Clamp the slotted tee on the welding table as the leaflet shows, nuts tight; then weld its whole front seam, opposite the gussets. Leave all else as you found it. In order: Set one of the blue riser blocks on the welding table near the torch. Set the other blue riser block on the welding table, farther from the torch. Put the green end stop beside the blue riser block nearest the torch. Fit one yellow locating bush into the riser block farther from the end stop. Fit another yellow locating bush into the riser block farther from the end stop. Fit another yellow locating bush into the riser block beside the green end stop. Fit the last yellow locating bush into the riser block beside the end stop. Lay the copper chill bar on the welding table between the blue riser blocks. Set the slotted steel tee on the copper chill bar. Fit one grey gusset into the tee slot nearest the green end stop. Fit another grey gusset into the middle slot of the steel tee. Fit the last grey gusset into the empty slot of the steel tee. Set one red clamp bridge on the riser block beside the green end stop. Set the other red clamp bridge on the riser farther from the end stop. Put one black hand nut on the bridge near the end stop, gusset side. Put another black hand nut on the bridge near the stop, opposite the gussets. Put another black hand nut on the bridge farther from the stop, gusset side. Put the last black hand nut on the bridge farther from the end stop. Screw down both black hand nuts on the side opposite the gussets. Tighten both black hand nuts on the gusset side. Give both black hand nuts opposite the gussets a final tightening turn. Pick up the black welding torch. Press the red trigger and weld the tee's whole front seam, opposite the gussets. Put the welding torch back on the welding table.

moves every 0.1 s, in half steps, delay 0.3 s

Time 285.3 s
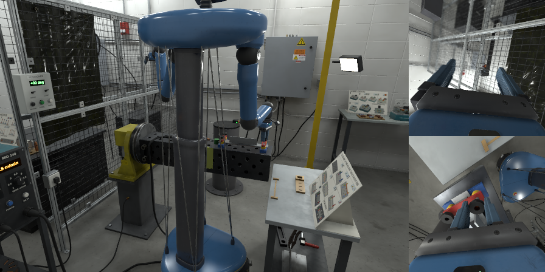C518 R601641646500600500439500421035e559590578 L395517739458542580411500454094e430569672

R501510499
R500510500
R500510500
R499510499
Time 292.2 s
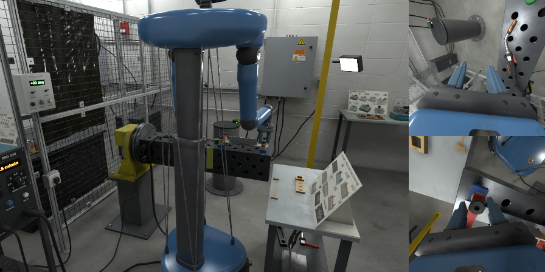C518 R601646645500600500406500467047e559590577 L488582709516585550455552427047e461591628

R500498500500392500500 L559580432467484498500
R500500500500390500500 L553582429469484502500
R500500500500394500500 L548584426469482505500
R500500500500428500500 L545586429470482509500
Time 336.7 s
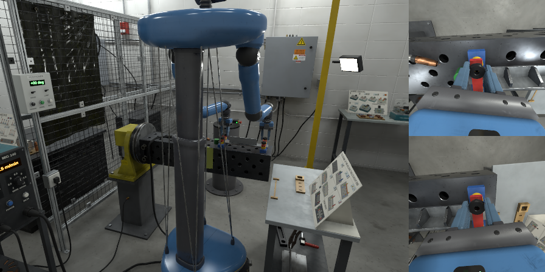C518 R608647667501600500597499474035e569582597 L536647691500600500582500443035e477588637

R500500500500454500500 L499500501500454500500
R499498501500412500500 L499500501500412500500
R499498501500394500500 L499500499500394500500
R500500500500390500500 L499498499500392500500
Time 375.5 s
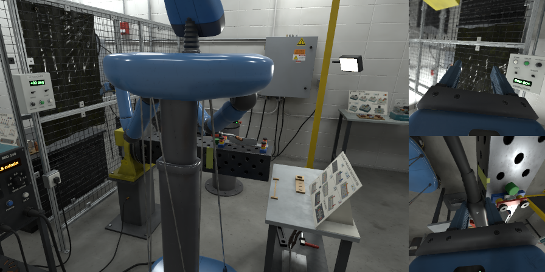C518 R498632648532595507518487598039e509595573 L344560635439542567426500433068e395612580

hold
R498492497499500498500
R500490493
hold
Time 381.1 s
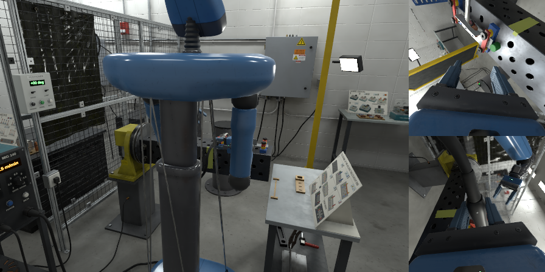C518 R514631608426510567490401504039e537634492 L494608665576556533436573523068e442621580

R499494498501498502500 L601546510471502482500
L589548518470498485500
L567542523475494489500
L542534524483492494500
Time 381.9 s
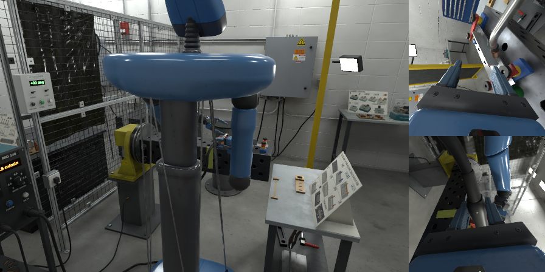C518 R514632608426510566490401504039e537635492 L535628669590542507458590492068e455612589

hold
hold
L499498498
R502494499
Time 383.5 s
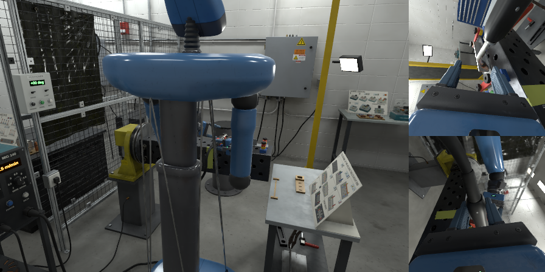C518 R513635611426508567491400503039e537635494 L522630654596527510473596493068e446626571

R499496498 L473516423503500470500
R499496498 L485518435503500473500
R499496498503498501500 L494516450503498477500
L499510470501500486500
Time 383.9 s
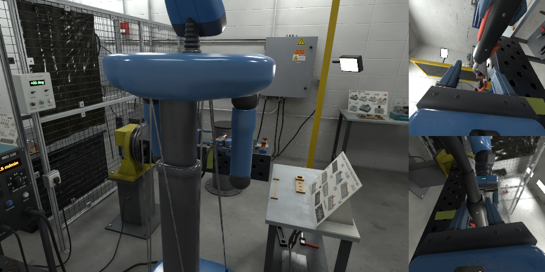C518 R513636612426507567493400503039e538635495 L512633635599505511496600495068e440633552

hold
L500498500500500500500
L500498500
R501494497
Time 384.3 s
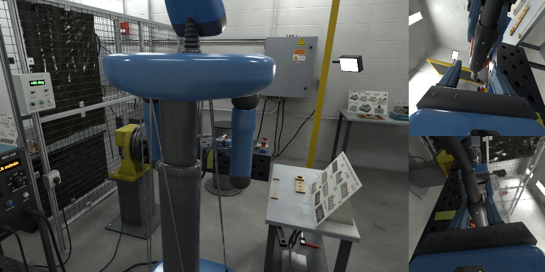C518 R513636612426507566492400502039e538635495 L511636626599491511510599496068e438634541

hold
hold
R499496498502500503500
L501498497
hold
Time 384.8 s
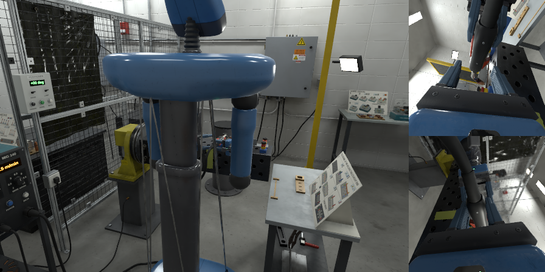C518 R513636612426507567492400502039e538635495 L511636626599491512509599496068e438634541

hold
hold
R502496499 L516500500
R503496501 L532500502
R504498502 L540500505503502501500
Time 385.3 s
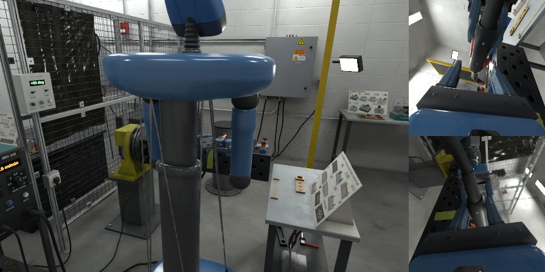C518 R513636612426506567493400502039e538635495 L511636626599491512509599496068e438634541

R504498502 L541500506
L537498504
L532500502
L524500502501500502500
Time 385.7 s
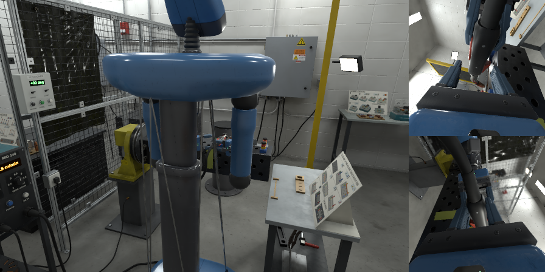C518 R513636612426506567493400502039e538635495 L517636627599491511509600497068e439634543

L517498502
R501496497 L509498499
hold
hold
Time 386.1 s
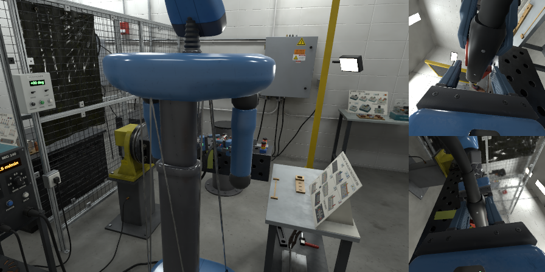C518 R514636612426506567493400502039e538635495 L524636628599492511509600497068e441634546

hold
hold
L499500498500500500473
hold
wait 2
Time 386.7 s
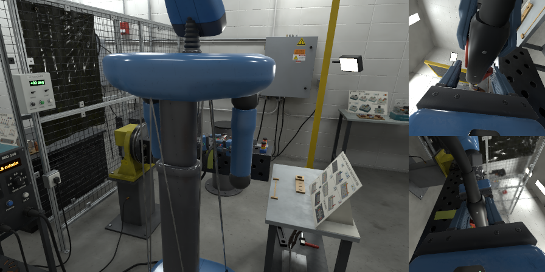C518 R514636612426506567493400502039e538635495 L525636628599492511508600498068e441634547

hold
L502498499
hold
L502498499502500499491
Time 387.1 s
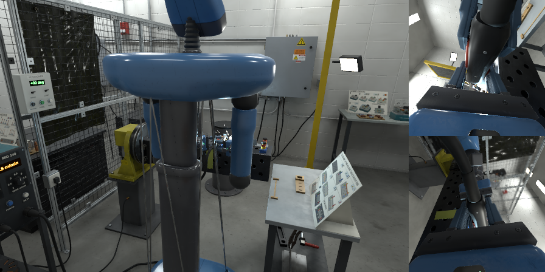C518 R514637612426506567493400502039e538635495 L525636628599492510508600497046e441634547

R501494497
R502494496 L503500498
hold
hold
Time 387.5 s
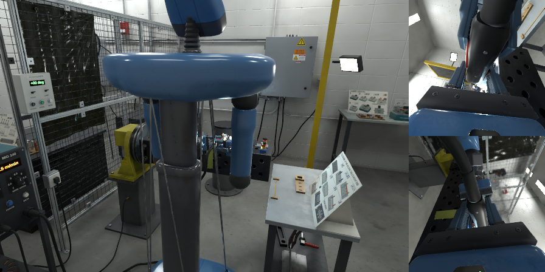C518 R514636612426506567493400502039e538635495 L526636628599492510509600497046e441634547

R502494496 L503500498
hold
L503498498
R502492496
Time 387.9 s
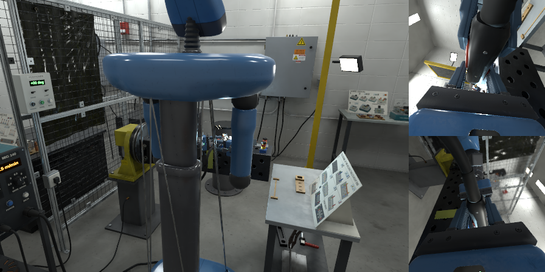C518 R514637612426507567493400502039e538635495 L526636628599492510508600497046e441634547

L502498496
L502500496
R502494496
L503500498
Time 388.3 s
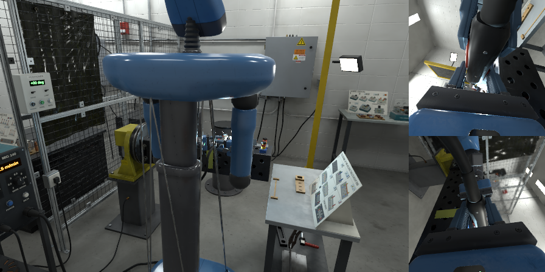C518 R515636612426506567493400502039e538635495 L527636628599492510508600497046e441634547

R501494497
R501494497 L503500498
R502494496
hold
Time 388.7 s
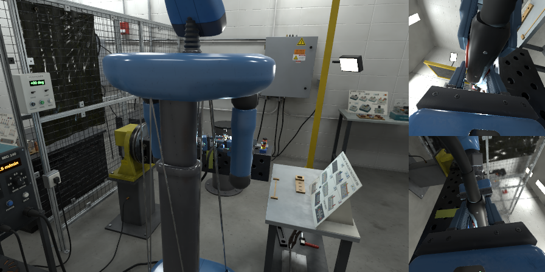C518 R515636612426507567493400502039e538635495 L527636628599492510508600497046e441634547

L502500496
R502494496
L503500498
R502494496
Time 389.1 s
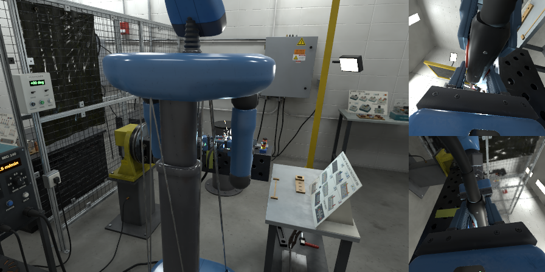C518 R516637612426507567493400502039e538635495 L528636627599492510508600497046e442634547

L503498498
R502492496
L503500498
R501494497
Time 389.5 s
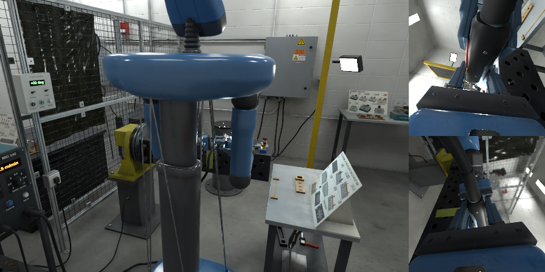C518 R517637611426507567493400502039e538635495 L528636627599492510508600497046e442634547

R501494497 L503500498
R502494496
hold
L501500497
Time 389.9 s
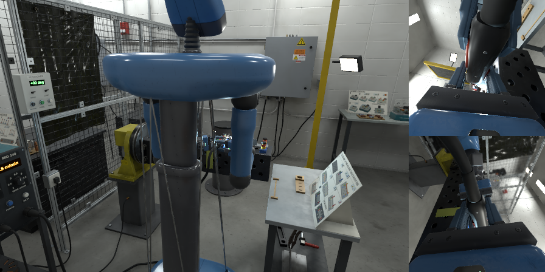C518 R517636611426507567493400502039e538635495 L529636627599492510508600497046e442634547

R502494496 L503500498
hold
L503500498
R502494496
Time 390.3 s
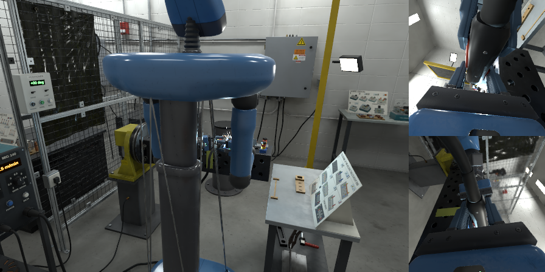C518 R517636611426507567493400502039e538635495 L529636627599492510508600497046e442634547

L502500496
L502498496
R502492496
L503500498
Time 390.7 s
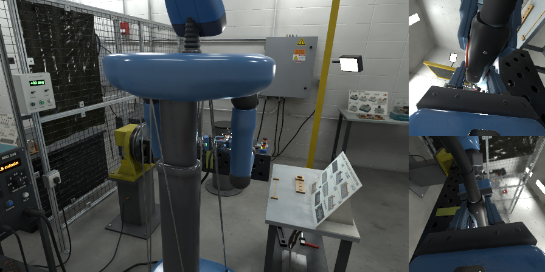C518 R518637611426507567493400502039e538635495 L530636627599492510508600497046e442633547

R502494496 L503500498
hold
R501494497 L502500499
R501494497 L502500499
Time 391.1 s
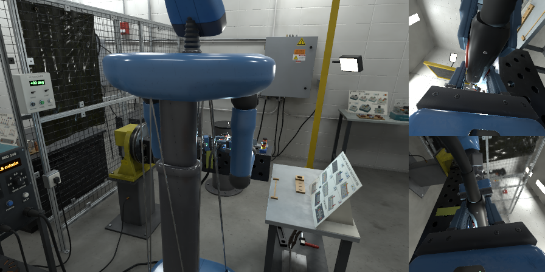C518 R519636611426507567493400502039e538635495 L530636626599492510508600497046e442634547

R502494496 L503500498
hold
R501494497
R501492497 L502498499
R502492496 L503498498
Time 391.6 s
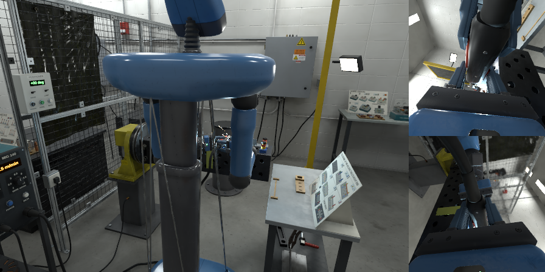C518 R519637611426507567493400502039e537635495 L531636626599492510508600497046e442633547

R502494496 L503500498
hold
R501494497 L503500498
R502494496
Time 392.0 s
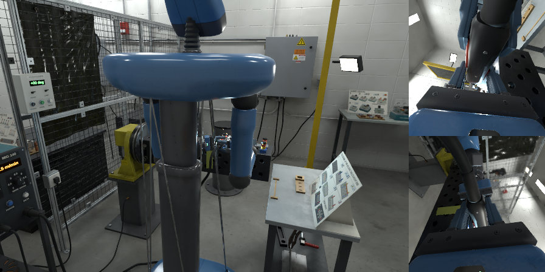C518 R520636610426507567493400502039e537635495 L532636626599492510508600497046e442633547

hold
R501494497 L502500499
R502492496 L503500498
hold
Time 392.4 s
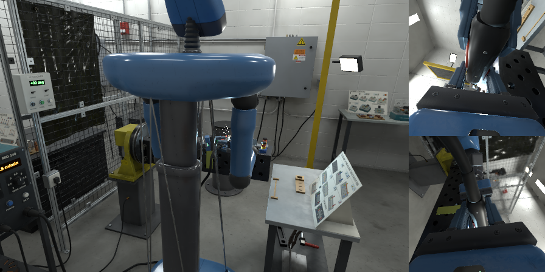C518 R520637610426507567493400502039e537635495 L532636626599492510508600497046e442633547

R502494496 L502498496
L503500498
R502494496 L503500498
hold
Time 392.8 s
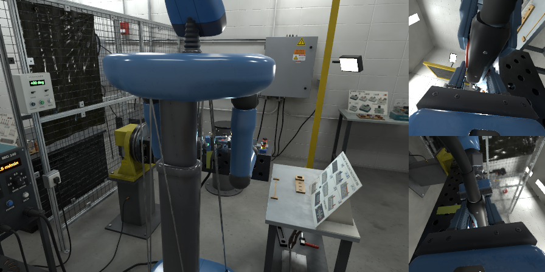C518 R521636610426507567493400502039e537635495 L533636626599492510508600497046e442633547

R501492497
R501494497 L502500499
R502494496 L503500498
hold
R501492497 L503498498
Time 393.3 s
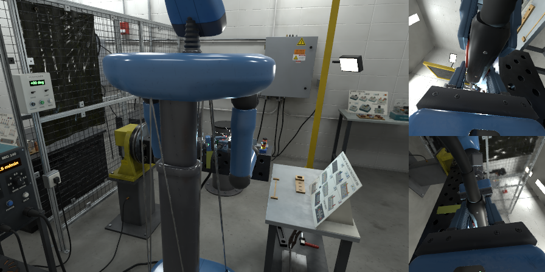C518 R521637610426507567493400502039e537635495 L533636626599492510508600497046e443633547

R501492497
R501494497503498501500
R501494497 L501500497
R502494496 L503500498
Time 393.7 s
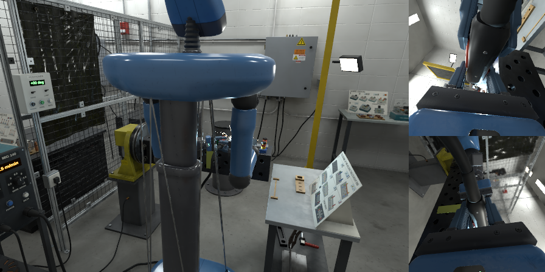C518 R522637610426507567493400502039e537635495 L534636625599492510508600497046e443633547

L503500498
R502494496 L503500498
hold
L501500497
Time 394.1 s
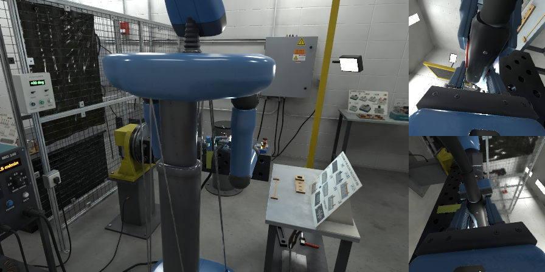C518 R522636610426507567493400502039e537635496 L534636625599492510509600497046e443633547

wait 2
R501494497 L502500499
L503500498
R501492497
R502492496
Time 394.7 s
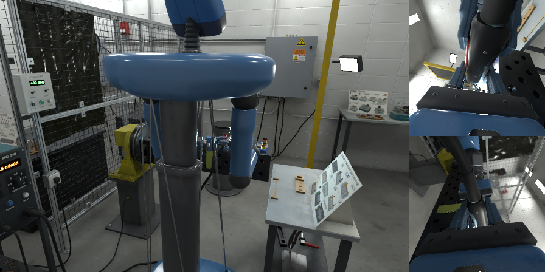C518 R523637609426507567493400502039e537635496 L535636625599492510509600497046e443633547

L503500498
R502494496
L502500496
R501494497
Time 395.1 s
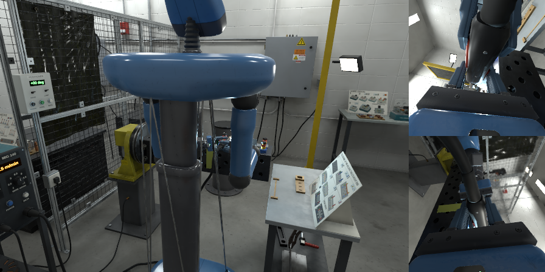C518 R523636609426507567493400502039e537635496 L535636625599492510509600497046e443633547

R501494497 L503500498
R501494497
R501492497 L503500498
R502492496
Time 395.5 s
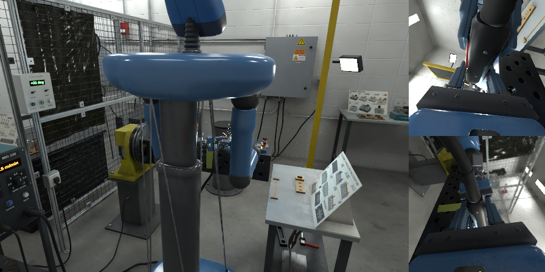C518 R524637609426507567493400502039e537635496 L536636625599492510509600497046e443633547

L502500496
hold
R501494497 L503500498
R502494496
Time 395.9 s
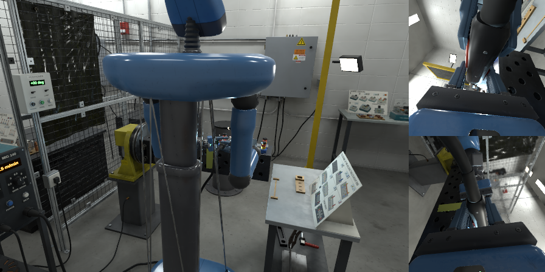C518 R525637609426507567493400502039e537635496 L536636625599492510509600497046e443633547

L503500498
R501494497
R501492497
R501492497 L503500498
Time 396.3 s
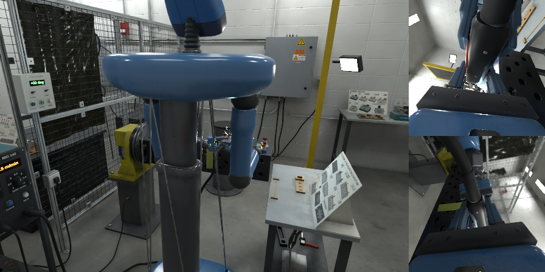C518 R525637609426507567493400502039e537635496 L537636624599492510509600497046e443633547

R502494496
L503500498
R501494497
R501492497 L503500498
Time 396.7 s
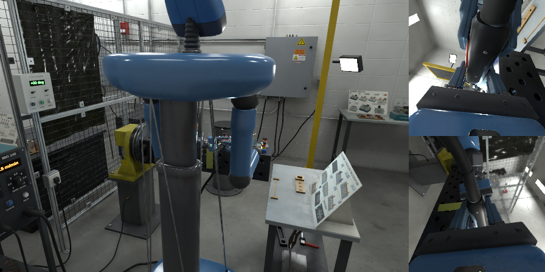C518 R526636609426507567493400502039e537635496 L537636624599492510509600497046e443633547

R502492496
L503500498
R501494497
R501494497 L502500496
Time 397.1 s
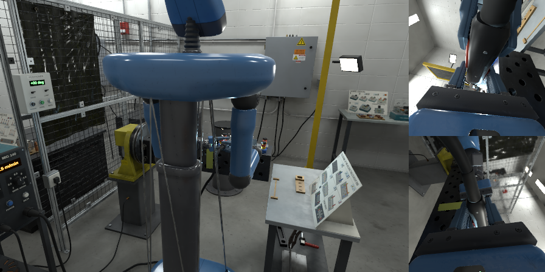C518 R526637608426507567493400502039e537635496 L538636624599492510509600497046e444633547

R502494496
L503500498
R501494497
R501492497 L503500498
